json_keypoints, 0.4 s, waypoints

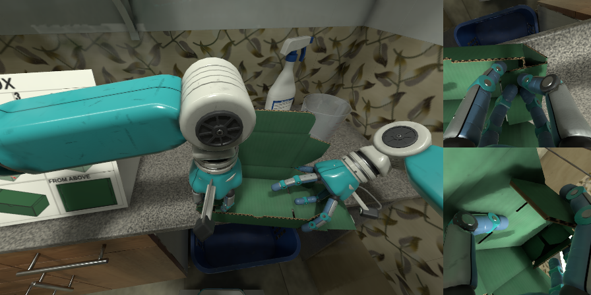R 346 -166 26, -9 70 -71, -3 71 70, 81, tips 0 -22 120, 66 0 123, 0 73 123, -72 0 121. L 323 12 83, 10 2 -99, -61 79 -4, 5, tips 0 10 123, 26 0 131, 0 -9 124, -14 0 124. Base. Head 0 45. Camera 156 1 382, 71 0 -71, 0 -100 0
{"right": {"points": [357.1, -250.3, 110.9, 347.9, -202.2, -9.8, 345.1, -130.3, 61.8], "thumb": [0.0, -22.3, 119.5], "index": [65.6, 0.0, 122.6], "middle": [0.0, 72.6, 123.1], "ring": [-72.1, 0.0, 120.8]}, "left": {"points": [310.8, 9.6, 202.8, 315.3, 22.2, 82.9, 330.5, 2.4, 84.0], "thumb": [0.0, 9.9, 123.3], "index": [26.1, 0.0, 131.4], "middle": [0.0, -8.6, 123.5], "ring": [-13.9, 0.0, 124.3]}, "base": [0.0, 0.0, 0.000], "head": [0.001, 0.784]}

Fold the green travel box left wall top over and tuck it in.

{"right": {"points": [356.9, -251.6, 104.0, 346.1, -211.6, -24.7, 342.6, -123.6, 63.1], "thumb": [0.0, -45.1, 124.0], "index": [59.1, 0.0, 124.0], "middle": [0.0, 72.8, 123.0], "ring": [-60.1, 0.0, 124.0]}, "left": {"points": [332.0, 6.5, 195.5, 322.9, 15.9, 75.4, 342.4, -2.1, 75.5], "thumb": [0.0, 9.7, 123.2], "index": [15.2, 0.0, 128.8], "middle": [0.0, -9.8, 123.2], "ring": [-10.3, 0.0, 122.9]}, "base": [-0.1, 0.0, 0.000]}
